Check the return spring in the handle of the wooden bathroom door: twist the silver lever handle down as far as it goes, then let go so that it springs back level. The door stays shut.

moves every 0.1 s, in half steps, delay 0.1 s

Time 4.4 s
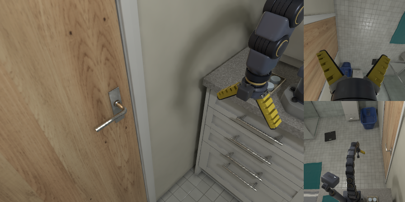C544 R549600340501600501568500427088e581522364

hold
R488510510504498507500
R468526527510494518500
R451538541514492527500
R445542546517492530500
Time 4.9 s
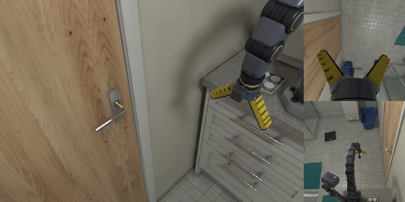C544 R545603343492600505570509429088e581524363

R439542545517490533500
R438544544518490534500
R438544544518492534500
R435540541517490533500
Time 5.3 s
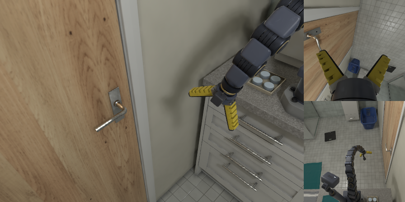C544 R532613353468593517569535437088e580531360

R430538537518490534500
R429538533518492534500
R427536531518492534500
R429534527517490533500
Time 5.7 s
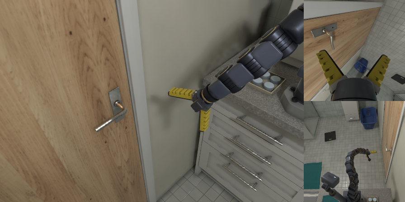C544 R517621361446580526562559448088e578544355

R425534523517490533500e479584515
R424534521518490532500e464584532
R422532518518490532500e453582544
R418528511517490533500e444578552
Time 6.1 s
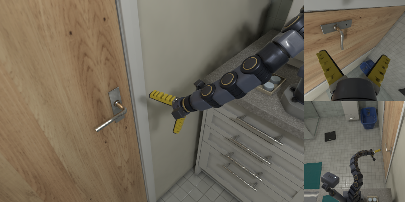C544 R501628366428562530550578461088e573562358

R419522505515490534500e438576551
R420516504512490534500e440574547
R439508504509492526500e454558533
R470502501
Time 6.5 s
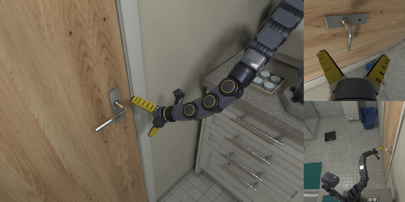C544 R484633368414541531533590474088e561578368

R491498502
R498498501501500502500
hold
hold
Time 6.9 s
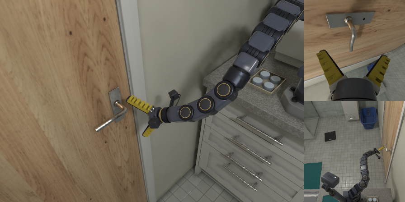C544 R482633368412537530531592475088e558581370

R477506491504498507468e482524500
R452514480508494516500e465554505
R435518481509492521500
R427518487511492522500
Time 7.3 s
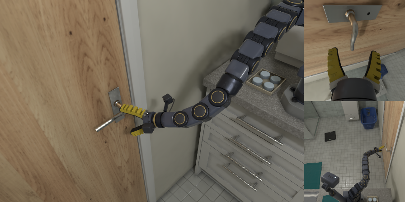C544 R475635366409530529524595480059e554587370

R433514498511494522500e466584510
R450510505510494518500e477560501
R463508505e483536498
R473502505e489520496
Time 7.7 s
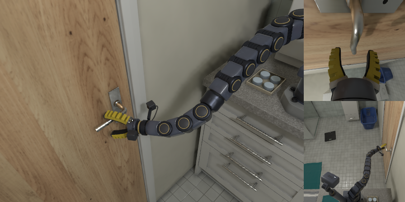C544 R463638365405515527512598487058e547603372

R487502503e495508497
hold
hold
R498500501500500500460
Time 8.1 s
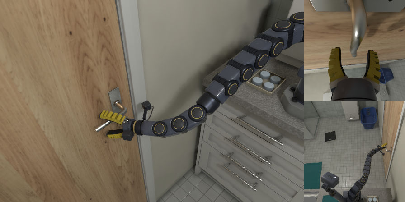C544 R460638366405515526512598487058e545606372

hold
hold
hold
hold
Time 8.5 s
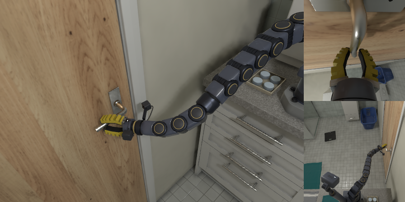C544 R460638366405515526512598487020e545606372

hold
hold
hold
R501508502512500495500
R501516502525498490500e496494480
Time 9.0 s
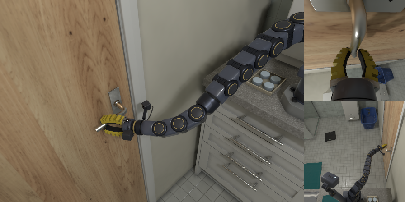C544 R460638366405515526512598487020e545606372

R501524502531496487500e498496478
R501524502534494485500e500504484
R504526505536494483500
R504524505536494483500
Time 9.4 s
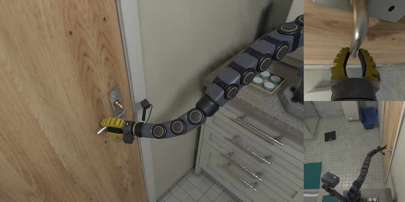C544 R460642367405518527521597509020e545606368

R505524506534494485500
R506522508534494485500
R508522509536494483500
R509522511536494483500
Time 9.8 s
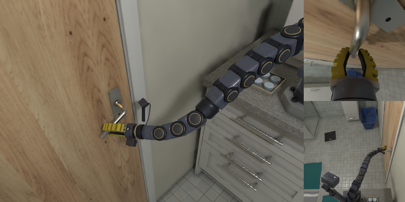C544 R461647368406522528531589534021e545607367

R509522514536494483500
R507520515534494485500
R504518517528496487500
R504514517522496489500
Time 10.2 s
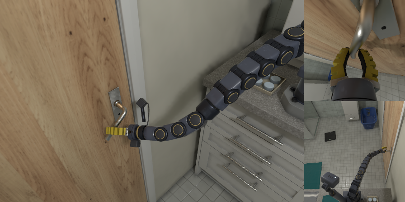C544 R463651370408525529538573557021e545608367

R503512516512498493507
hold
hold
hold
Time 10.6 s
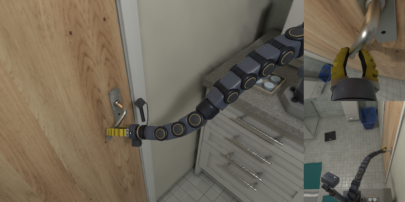C544 R463652371408526529539565566023e545608367

hold
R502512512500504497540
R502512512500504497540
R500502503500500500540
R501502502500500500525
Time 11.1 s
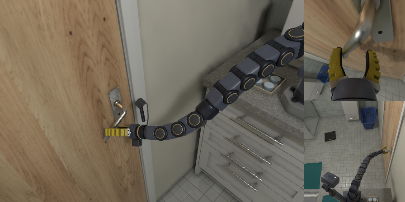C544 R463653372409527531541564565063e545609367

hold
hold
R509496495
R524494485
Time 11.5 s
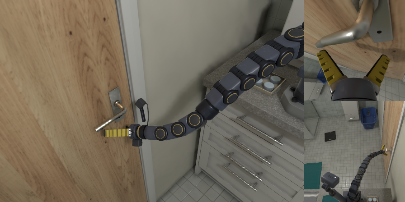C544 R463653372409527531541564565088e545609367

R542490476
R561486467
R574484464
R577484462
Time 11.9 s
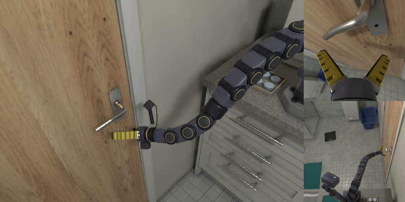C544 R472652367408527530540564565088e548601363

R569486464
R555490473
R534492482
R515498493
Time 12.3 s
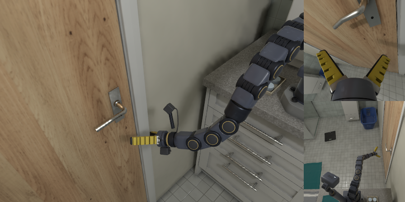C544 R486648360408526530540564566088e556593354

hold
hold
hold
hold
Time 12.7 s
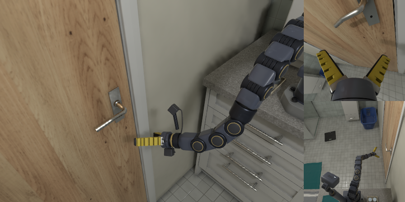C544 R488648359409527531540564565088e558593353

hold
hold
hold
hold
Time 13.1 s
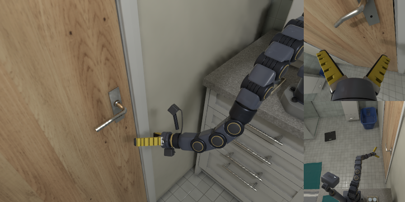C544 R488648359409527531541564565088e558593353

hold
hold
hold
hold
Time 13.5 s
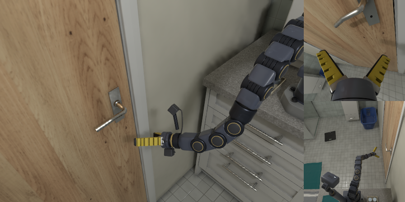C544 R488648359409527531540564565088e558593353

done
